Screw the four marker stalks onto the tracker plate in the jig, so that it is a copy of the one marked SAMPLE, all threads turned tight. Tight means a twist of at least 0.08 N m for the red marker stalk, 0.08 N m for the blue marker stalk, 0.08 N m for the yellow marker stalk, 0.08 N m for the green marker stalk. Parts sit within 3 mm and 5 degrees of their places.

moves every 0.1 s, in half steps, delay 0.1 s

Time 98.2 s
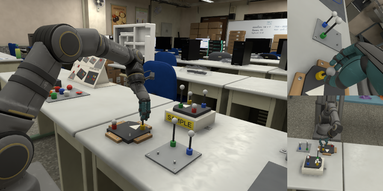C516 R499561412500600500531500405025t511520604i518558605m503557605e447500371

R502500500500488500500
R502500500500446500500
R502498500502402500500
R500498498500370500500
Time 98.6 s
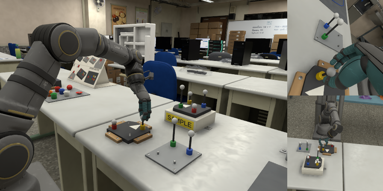C516 R499561412500600500539500408027t512519604i518559605m504559605e446498370

R500498498500358500500
R498498500500356500500
R498498500500356500500
R498498500500358500500
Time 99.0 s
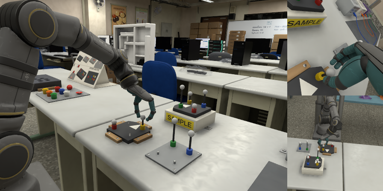C516 R499561412499600500592501461027t512519604i518559605m504559605e439489355

R498500498502362500500
R500498498502380500500
R502498498504396498500
R504496498504410498500
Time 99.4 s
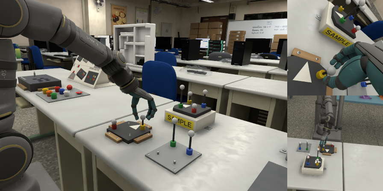C516 R498561412499600499592502538027t512519604i518559605m504559605e433485341

R506498498502414500500
R506496500502416500500
R506496502502414500500
R504498502502406500500
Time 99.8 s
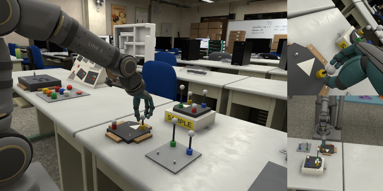C516 R498561412499600499562502578027t512519604i518559605m504559605e433485339

R504498502502388500500
R502498502504370500500
R502496502504360500500
R502498502504354502500
